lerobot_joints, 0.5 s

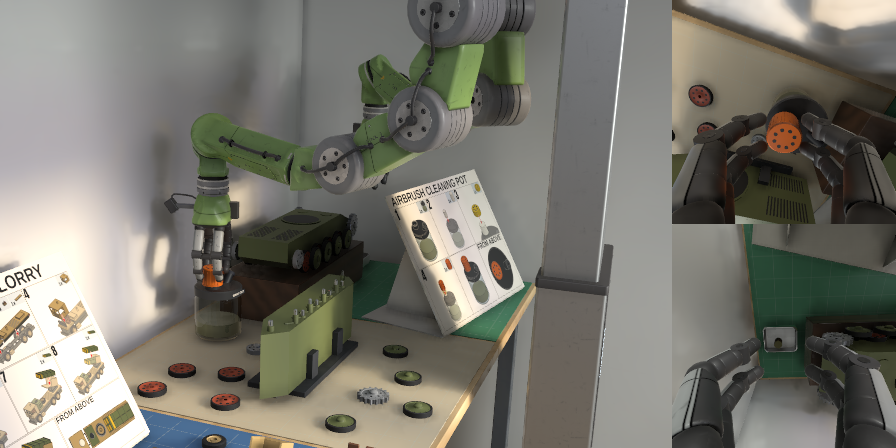R joints 46 -7 69 44 129 136 -3, 394 -522 225, 0 0 -100, 6 100 0, 50, tips 18 -33 147, 18 33 147, -18 33 146, -18 -33 147. L joints -18 11 35 51 138 121 -100, 545 46 135, 0 0 -100, 23 -97 0, 38, tips 19 26 147, 18 -27 146, -18 -27 147, -18 27 146. Torso joints 833. Base. Camera -173 1569 639, 29 -93 -24, -95 -31 4
{"right_j1.pos": 46.1, "right_j2.pos": -6.9, "right_j3.pos": 69.5, "right_j4.pos": 44.3, "right_j5.pos": 129.4, "right_j6.pos": 135.6, "right_j7.pos": -3.3, "right_grip.pos": 39, "right_thumb_x.pos": 18.4, "right_thumb_y.pos": -33.1, "right_thumb_z.pos": 146.6, "right_index_x.pos": 18.4, "right_index_y.pos": 32.6, "right_index_z.pos": 146.6, "right_middle_x.pos": -18.4, "right_middle_y.pos": 32.7, "right_middle_z.pos": 146.5, "right_ring_x.pos": -18.4, "right_ring_y.pos": -32.9, "right_ring_z.pos": 146.6, "left_j1.pos": -18.1, "left_j2.pos": 11.5, "left_j3.pos": 35.1, "left_j4.pos": 51.1, "left_j5.pos": 138.4, "left_j6.pos": 121.0, "left_j7.pos": -100.3, "left_grip.pos": 30, "left_thumb_x.pos": 18.9, "left_thumb_y.pos": 26.4, "left_thumb_z.pos": 146.7, "left_index_x.pos": 18.4, "left_index_y.pos": -27.2, "left_index_z.pos": 146.4, "left_middle_x.pos": -18.4, "left_middle_y.pos": -27.4, "left_middle_z.pos": 146.5, "left_ring_x.pos": -18.4, "left_ring_y.pos": 26.7, "left_ring_z.pos": 146.5, "t1.pos": 832.6, "forward.pos": 0.0, "left.pos": 0.0, "turn_left.pos": 0.0}

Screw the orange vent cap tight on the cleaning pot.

{"right_j1.pos": 46.1, "right_j2.pos": -6.9, "right_j3.pos": 69.4, "right_j4.pos": 44.3, "right_j5.pos": 129.4, "right_j6.pos": 135.6, "right_j7.pos": -3.3, "right_grip.pos": 40, "right_thumb_x.pos": 18.4, "right_thumb_y.pos": -33.4, "right_thumb_z.pos": 146.6, "right_index_x.pos": 18.4, "right_index_y.pos": 32.7, "right_index_z.pos": 146.5, "right_middle_x.pos": -18.4, "right_middle_y.pos": 32.7, "right_middle_z.pos": 146.4, "right_ring_x.pos": -18.4, "right_ring_y.pos": -33.3, "right_ring_z.pos": 146.6, "left_j1.pos": -18.2, "left_j2.pos": 14.1, "left_j3.pos": 27.7, "left_j4.pos": 57.7, "left_j5.pos": 136.8, "left_j6.pos": 123.5, "left_j7.pos": -33.0, "left_grip.pos": 30, "left_thumb_x.pos": 18.2, "left_thumb_y.pos": 26.6, "left_thumb_z.pos": 146.2, "left_index_x.pos": 18.4, "left_index_y.pos": -27.0, "left_index_z.pos": 146.3, "left_middle_x.pos": -18.4, "left_middle_y.pos": -27.3, "left_middle_z.pos": 146.6, "left_ring_x.pos": -18.4, "left_ring_y.pos": 27.2, "left_ring_z.pos": 146.6, "t1.pos": 832.6, "forward.pos": -0.1, "left.pos": 0.0, "turn_left.pos": 0.0}
